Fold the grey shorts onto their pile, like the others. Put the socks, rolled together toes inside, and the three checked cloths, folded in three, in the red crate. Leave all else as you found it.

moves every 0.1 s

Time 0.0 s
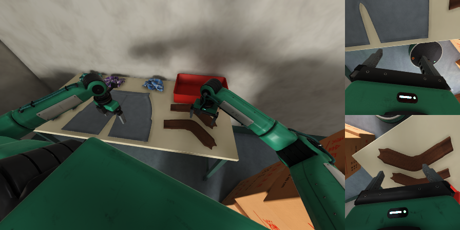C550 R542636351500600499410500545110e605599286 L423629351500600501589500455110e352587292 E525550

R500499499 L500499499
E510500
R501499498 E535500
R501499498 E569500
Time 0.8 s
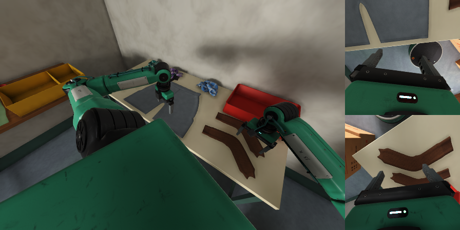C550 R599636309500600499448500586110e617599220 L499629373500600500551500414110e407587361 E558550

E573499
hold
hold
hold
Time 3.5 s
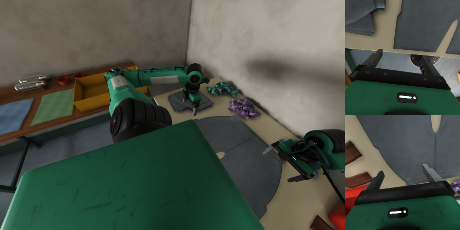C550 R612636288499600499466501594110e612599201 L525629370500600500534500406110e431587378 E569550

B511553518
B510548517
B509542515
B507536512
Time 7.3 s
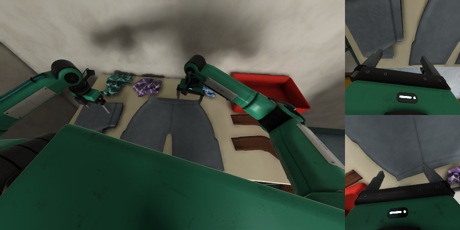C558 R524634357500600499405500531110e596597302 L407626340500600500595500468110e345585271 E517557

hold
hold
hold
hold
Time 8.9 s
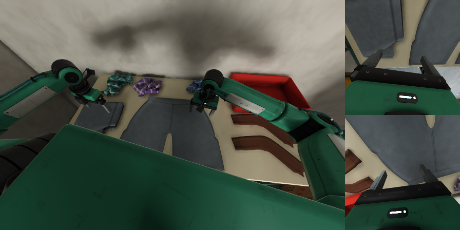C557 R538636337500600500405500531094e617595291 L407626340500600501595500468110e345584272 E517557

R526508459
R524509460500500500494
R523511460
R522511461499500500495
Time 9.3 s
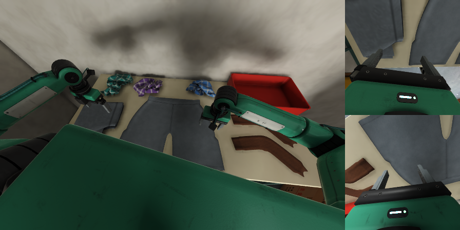C557 R549641318500600500405500531078e630597277 L407626341500600501595500468110e345584272 E517557

R521512461499499500500
R520513462500497500494
R519517462500495500500
R518521463500493500494
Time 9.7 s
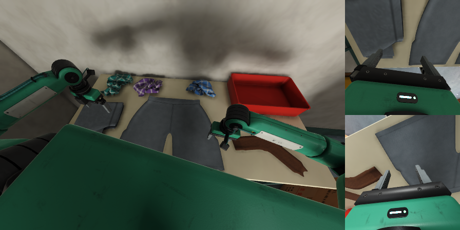C557 R556647304500600500404500527072e639598263 L407626341500600501595500468110e345584272 E517557

R517525463500492500500
R516527464500493500496
R514526468500493500500
R511524473500494500500
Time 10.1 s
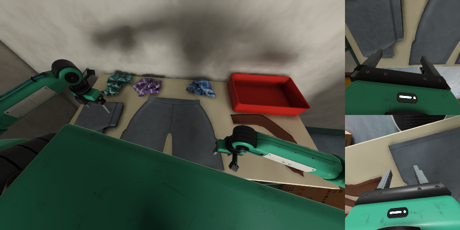C557 R563659288500600500401500515062e645599248 L407626341500600501595500468110e345584272 E517557

R507517480500496500500
R504510487500498500500
R502505494500499500500
R501502498500499500497
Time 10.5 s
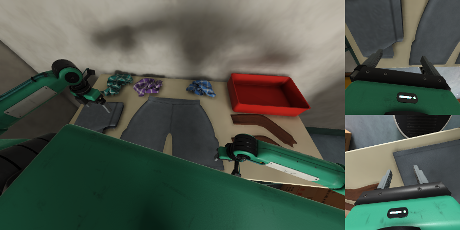C557 R565664283500600500401500512062e647600242 L407626341500600501595500468110e345584272 E517557

R501500499500500500497
hold
R500499499
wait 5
R501499498
hold
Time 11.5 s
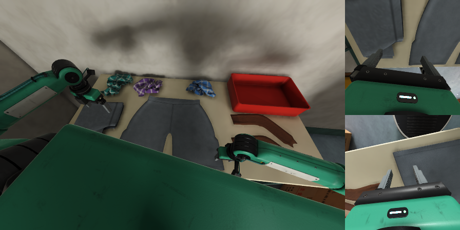C557 R565664283500600500401500512059e647600242 L407626341500600501595500468110e345584272 E517557

hold
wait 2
L500500499
L500502500500499499500
L501504501500497498500e502505500
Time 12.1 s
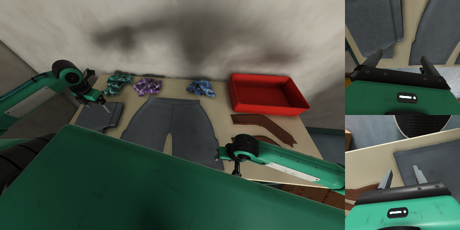C557 R565664283500600500401500512059e647600242 L407627341501600500595499469110e345585272 E517557

L501505502499496498500e503509502
L501508503499496497500e503511500
L502510503499495496500e504513500
L503512504499494496500e505514501
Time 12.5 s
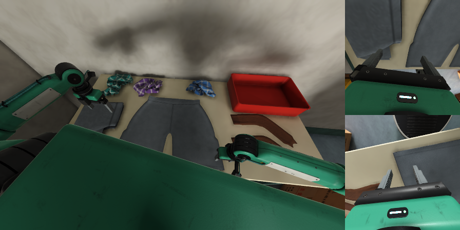C557 R565664283500600500401500512059e647600242 L407631343506600499597494476110e346589272 E517557

L505514506499494496500e507518503
L508516507499494495500e509521503
L511518508498493494500e510524504
L514520509498493493500e512525506
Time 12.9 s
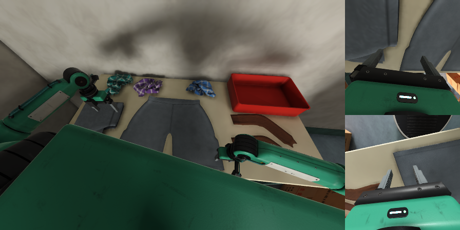C557 R565664283500600500401500512059e647600242 L411639347514599497598486486110e350598273 E517557

L517521511498493493500e515527509
L522522512497494493500e517527512
L527523513497495493500e519528515
L532523514497495493500e522528518
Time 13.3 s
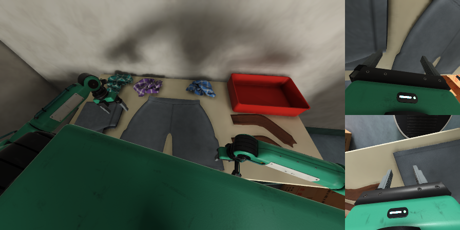C557 R565664283500600500401500512059e647600241 L421650352525597493597475496110e357610277 E517557

L537521515497496493500e525528521
L542519516497497493500e527526525
L547518517497499494500e530524529
L552516518497500495500e533521532
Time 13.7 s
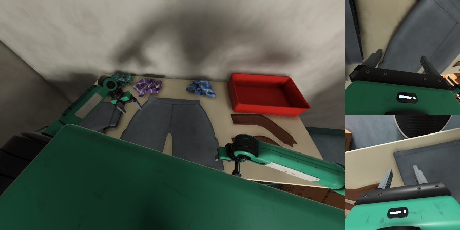C557 R565664283500600500401500512059e647600241 L440658360534593489594466500110e368621288 E517557

L556513518498501495500e535518534
L558509517498501496500e536515536
L560505517499502498500e537510538
L562502516500503499500e539505540
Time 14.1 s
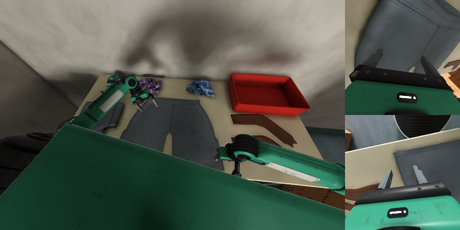C557 R565664283500600500401500512059e647600241 L466662367537592485593462499110e384628303 E517557

L564500514500504500500e541502540
L565499511499504501500e543498540
L565499508500503502500e545494539
L564498505501502504500e545490537
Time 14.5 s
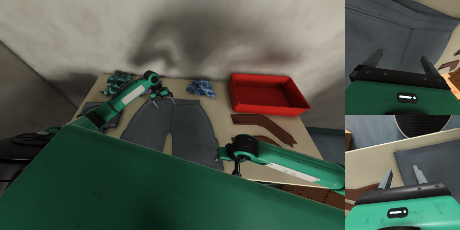C557 R565664283500600500401500512059e647600241 L494663371534592482593465495110e403627319 E517557

L561496503501502506500e546487535
L557494502502502507500e545483534
L551493502504501507500e543480531
L545492503506501507500e540477527
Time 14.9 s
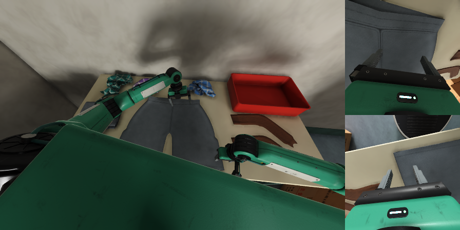C557 R564664282500600500401500512059e646600241 L515661372524596485596474492110e422620334 E517557

L540491504507501507500e538475524
L535491505507501507500e536475522
L530491506507501507500e534475519
L525490507508500507500e531476515
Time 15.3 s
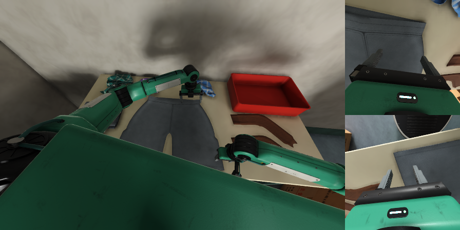C557 R564664282500600500401500512059e646600241 L533657375512599496598488488110e437609343 E517557

L521489507508500506500e527477512
L517490506507500505500e523479510
L513491507507499504500e520481508
L510492506506499504500e517484506
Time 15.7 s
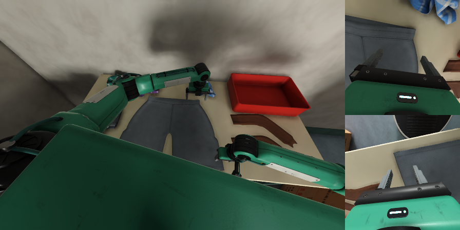C557 R564664282500600500401500512059e646600241 L540653378504600507599497488110e447600347 E517557

L507493505505500503500e514487505
L505494503504500502500e510490503
L503495503503500501500e507493502
hold
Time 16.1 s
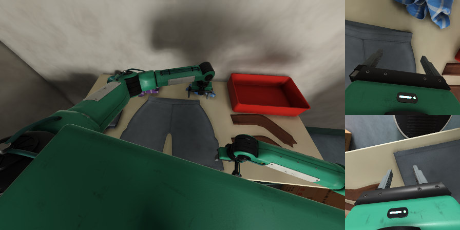C557 R564664282500600500401500512059e646600241 L542651380501599512599500488110e451595349 E517557

hold
R499499500
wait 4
L498498499
hold
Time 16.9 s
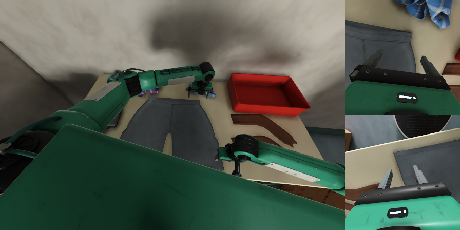C557 R564664283500600500401500512059e646600241 L542651380501599512599500488110e451595349 E517557

hold
hold
R499500499 L501502499500500500495
R500502499 L503507500500500500481
R501505499 L507514502
